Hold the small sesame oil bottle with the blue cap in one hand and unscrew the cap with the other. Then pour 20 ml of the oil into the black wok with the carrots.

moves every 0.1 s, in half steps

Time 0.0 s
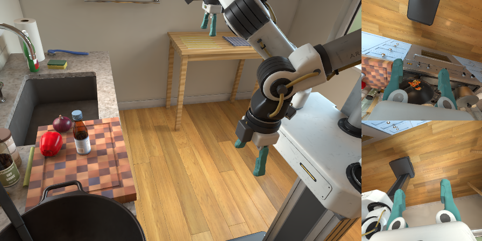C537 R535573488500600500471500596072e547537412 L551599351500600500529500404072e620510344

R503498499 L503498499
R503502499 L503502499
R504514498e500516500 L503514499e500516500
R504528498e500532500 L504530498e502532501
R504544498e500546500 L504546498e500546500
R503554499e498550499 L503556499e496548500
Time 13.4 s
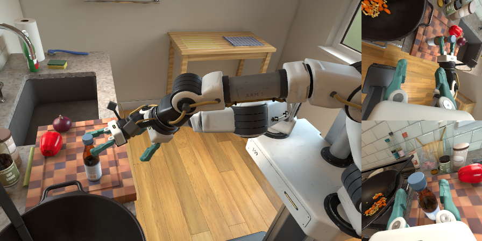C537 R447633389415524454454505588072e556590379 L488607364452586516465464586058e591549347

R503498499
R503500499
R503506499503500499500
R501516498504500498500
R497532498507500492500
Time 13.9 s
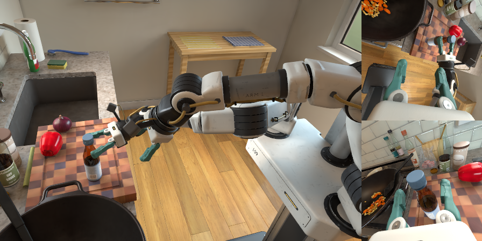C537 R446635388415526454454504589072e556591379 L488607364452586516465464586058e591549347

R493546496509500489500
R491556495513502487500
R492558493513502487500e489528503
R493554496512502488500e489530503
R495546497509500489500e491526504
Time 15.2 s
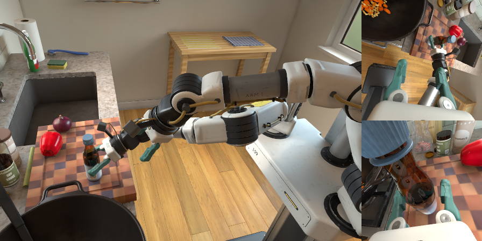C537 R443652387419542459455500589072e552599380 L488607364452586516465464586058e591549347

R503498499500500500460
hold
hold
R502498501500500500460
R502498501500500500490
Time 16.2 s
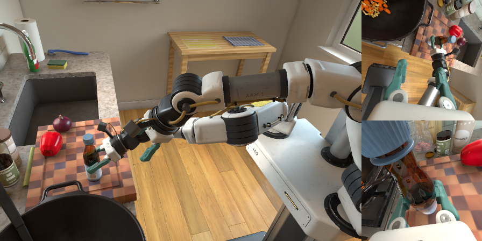C537 R443652387419542459455500589046e552599381 L488607364452586516465464586058e591549347

hold
hold
R505488499500500500500
R509476496
R518452490502498504500 L502496501
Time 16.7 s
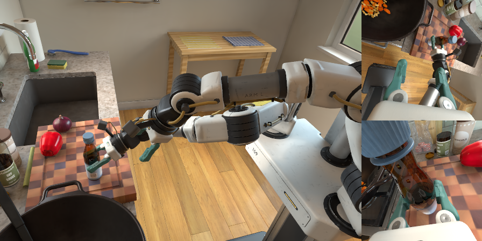C537 R444651387419542459455500589046e553597380 L488607364452586516465464586058e591549347

R528438480505496508500 L502492501
R536442470509492517500 L497488501501502503500
R543456463512486526500e545506464 L492488502500502504500
R544474461516484533500e543526463 L487494502500502504500
R542480460516482535500e541530466 L486502503500502504500
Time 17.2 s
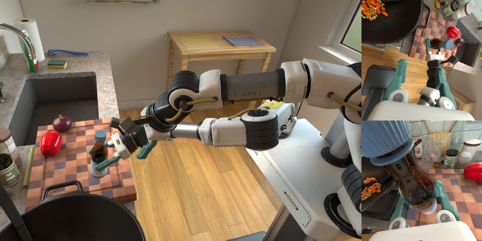C537 R453640379416532455449483584046e562594373 L486606365451585517467464587058e590549347

R542482460516482535500e542532469 L488508505
R544480461516482535500 L491512504
R545482464515484534500 L493514503
R541482466514484532500 L495514504
R532486473511488525500 L495512504
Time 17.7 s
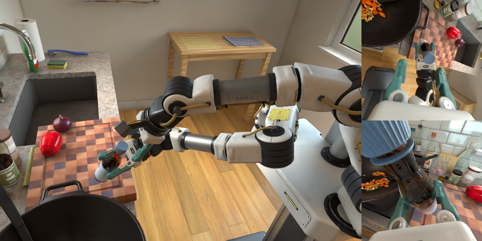C537 R462636370417515447446458573046e572601367 L483609366450585517467463587058e587551347

R522490483507492516500 L498506503
R512494491504496509500
hold
R503498499
hold
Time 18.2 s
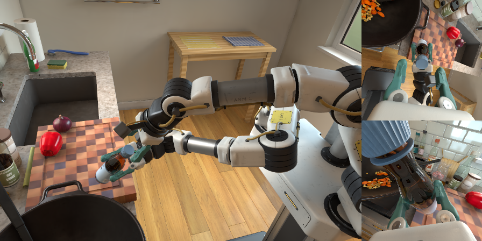C537 R464636369417512445446454570046e575603365 L483610366450585517467463587058e586551347

hold
hold
hold
R502498501
hold
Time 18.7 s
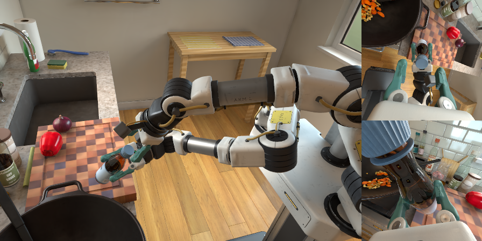C537 R464636369417512445446454570046e574603365 L483610366450585517467463587058e586551347

hold
L499506502
L492516505
L489526507
L485532510
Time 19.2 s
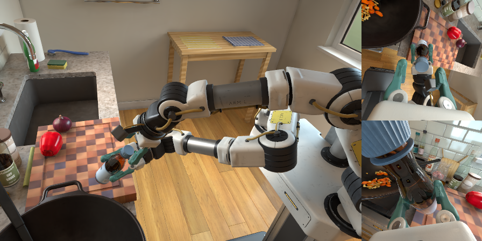C537 R464636369417512445446454571046e574604365 L481613367450585517467463587058e584553347

L489528507
L492518505
L498506503
hold
hold
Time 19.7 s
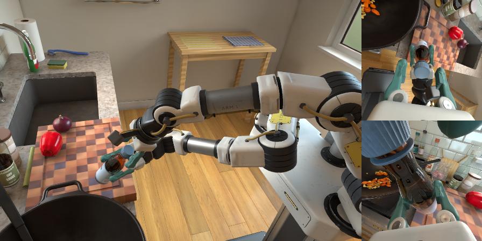C537 R464636369417512445446454571046e574603365 L479617368450585517467463587058e582555348

L504498500500500500460
L504498500500500500460
L503498499500500500460
hold
hold
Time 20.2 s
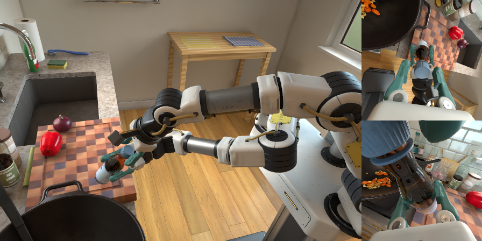C537 R464636369417512445446454571046e574604365 L479617367450585517467463587034e582555348

L503498502500500500460
L504498500500500500472
hold
L504498500503496499500
L502498501512480495500
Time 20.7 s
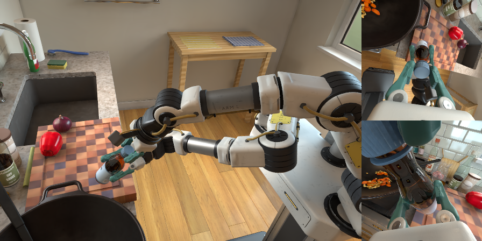C537 R464636369418512445446453570046e574604365 L479617367450585517466463586028e582555348

L502498501526458492500
L502498501543430486500
L504498500552410482500
L504498500559400479500
R503498502 L504498500561398480500
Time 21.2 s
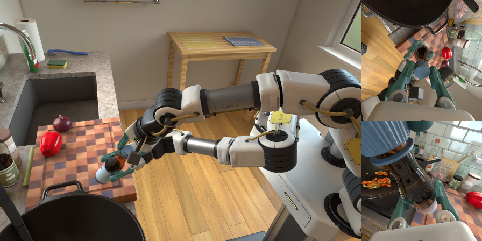C537 R464636369417512445446453570046e574604365 L479617368450585517421447531028e582555350

L503498499561398480500
R502498501 L502498501559398479500
L502498501559398479500e499508525
L503498499561396480500
L504498500561398480500
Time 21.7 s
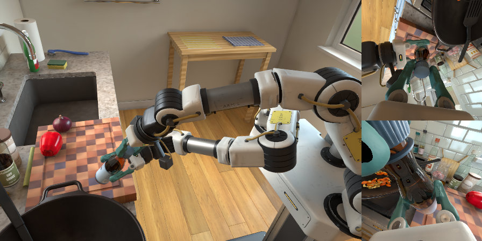C537 R464636369417512445446454570046e574604365 L479617368450585517428469438028e583556355

L503498499561398480500
R502498501 L503498499559400479500
L503498499559398479500
L503498499559398479500
L503498499559398479500
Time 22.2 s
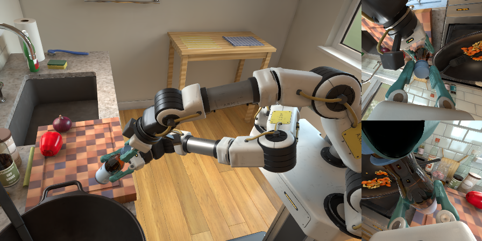C537 R464636369417512445446454570046e574604365 L479617368450585517500519402028e583557359

L503498499561398480500e497510524
L504498500561398480500
L504500500561398480500
R502498501 L504500500559398479500
R502498501 L503500499560398477500
